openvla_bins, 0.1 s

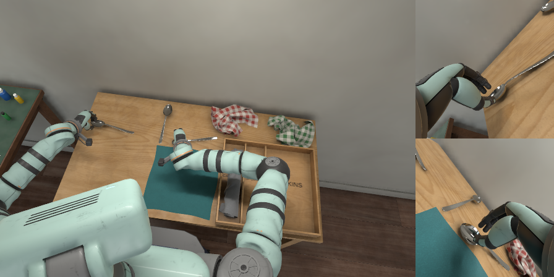R -112 10 1050, -6 22 97, -10 -97 22, 16, tips 13 25 104, 18 53 105, 3 53 105. L -460 -60 1073, 0 23 97, -14 96 -23, 15, tips 12 -26 104, 18 -54 106, 3 -54 106. Base. Camera 985, 3 -47 -88

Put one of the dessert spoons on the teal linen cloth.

128 130 131 128 127 127 52 128 128 128 128 128 128 128 128 128 127 129 131 128 128 128 51 128 128 128 128 128 128 128 128 128 128 128 128
